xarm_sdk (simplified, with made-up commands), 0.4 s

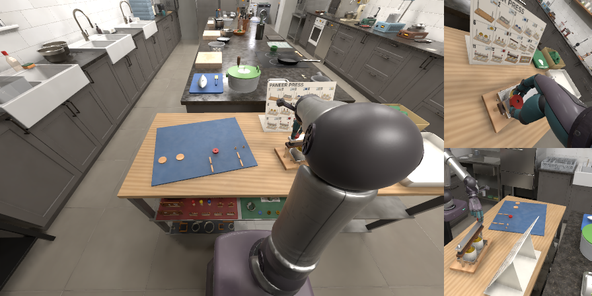R 528 -190 1040, 0 1 -100, 72 -69 -1, 26, tips 16 27 124, 24 68 125, 6 69 125, -10 43 56, -22 41 51. Base. Head 0 48. Camera 21 153 1511, 67 0 -74, 0 -100 0
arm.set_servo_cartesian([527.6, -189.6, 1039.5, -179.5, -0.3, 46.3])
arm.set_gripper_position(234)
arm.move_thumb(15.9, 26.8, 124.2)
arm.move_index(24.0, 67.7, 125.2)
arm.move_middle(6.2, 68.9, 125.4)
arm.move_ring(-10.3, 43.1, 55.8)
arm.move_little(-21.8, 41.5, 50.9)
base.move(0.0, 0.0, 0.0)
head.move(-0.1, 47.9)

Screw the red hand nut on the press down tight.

arm.set_servo_cartesian([527.6, -191.1, 1041.0, -180.0, 0.0, -6.0])
arm.set_gripper_position(104)
arm.move_thumb(16.6, 42.2, 120.3)
arm.move_index(22.7, 60.4, 123.5)
arm.move_middle(5.9, 58.7, 121.7)
arm.move_ring(-10.2, 42.7, 55.8)
arm.move_little(-21.4, 41.4, 50.9)
base.move(-0.1, 0.0, 0.0)
